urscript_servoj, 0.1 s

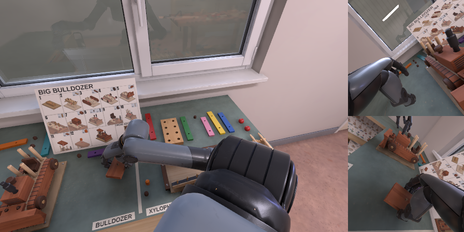R joints -9 42 -13 127 34 -64 6, 475 -251 52, 1 0 -100, 91 42 1, 54, tips 16 12 124, 27 83 125, 6 83 124, -13 42 57. L joints 40 23 -17 73 57 -53 -28, 742 122 126, 24 -24 -94, -68 65 -34, 35, tips 17 -11 123, 27 -81 125, 6 -44 75, -13 -41 67. Torso joints 675. Base. Head -58 42. Camera 95 -71 637, 39 -63 -67, -85 -53 0
servoj([-0.1609, 0.7273, -0.2332, 2.2080, 0.5925, -1.1177, 0.1077]) # right
rq_move(111) # right
set_thumb([0.016, 0.012, 0.124]) # right
set_index([0.027, 0.083, 0.125]) # right
set_middle([0.006, 0.083, 0.124]) # right
set_ring([-0.013, 0.042, 0.057]) # right
servoj([0.6931, 0.3958, -0.2912, 1.2819, 0.9979, -0.9285, -0.4885]) # left
rq_move(163) # left
set_thumb([0.017, -0.011, 0.123]) # left
set_index([0.027, -0.081, 0.125]) # left
set_middle([0.006, -0.044, 0.075]) # left
set_ring([-0.013, -0.041, 0.067]) # left
set_torso([0.675])
set_base([0.000, 0.000, 0.0000])
set_head([-1.0110, 0.7319])

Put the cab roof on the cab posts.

servoj([-0.1257, 0.7427, -0.2540, 2.2999, 0.6104, -1.2006, 0.1337]) # right
rq_move(151) # right
set_thumb([0.019, 0.039, 0.119]) # right
set_index([0.026, 0.070, 0.123]) # right
set_middle([0.006, 0.070, 0.122]) # right
set_ring([-0.013, 0.041, 0.057]) # right
rq_move(162) # left
set_thumb([0.017, -0.010, 0.123]) # left
set_index([0.026, -0.080, 0.125]) # left
set_middle([0.006, -0.043, 0.075]) # left
set_base([0.000, 0.000, 0.0002])
